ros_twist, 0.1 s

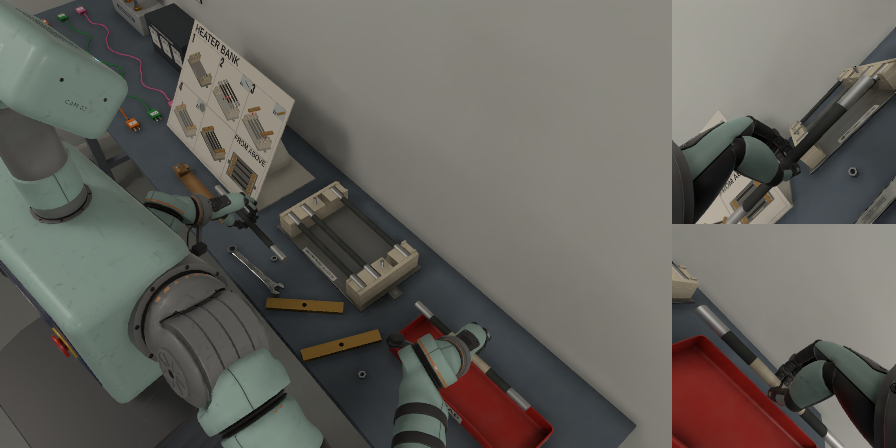R 377 -393 109, 24 -3 -97, 96 -14 25, 9, tips 13 29 104, 17 49 105, 4 50 105. L 315 111 118, 37 -5 -93, -92 14 -37, 8, tips 13 -29 104, 19 -49 105, 4 -49 106. Base. Camera -108 -540 1011, 46 44 -77, 68 -74 -1

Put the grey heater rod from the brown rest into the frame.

right_twist: {linear: {x: -0.031, y: -0.086, z: 0.003}, angular: {x: 0.00, y: 0.00, z: 0.00}}
right_gripper: {position: 0.000}
right_thumb: {thumb_x: 0.000, thumb_y: 0.000, thumb_z: 0.000}
right_index: {index_x: 0.000, index_y: 0.000, index_z: 0.000}
right_middle: {middle_x: 0.000, middle_y: 0.000, middle_z: 0.000}
left_twist: {linear: {x: -0.011, y: -0.050, z: 0.005}, angular: {x: 0.00, y: 0.00, z: 0.00}}
left_gripper: {position: 0.000}
left_thumb: {thumb_x: 0.000, thumb_y: 0.000, thumb_z: 0.000}
left_index: {index_x: 0.000, index_y: 0.000, index_z: 0.000}
left_middle: {middle_x: 0.000, middle_y: 0.000, middle_z: 0.000}
cmd_vel: {linear: {x: 0.000, y: 0.000}, angular: {z: 0.00}}
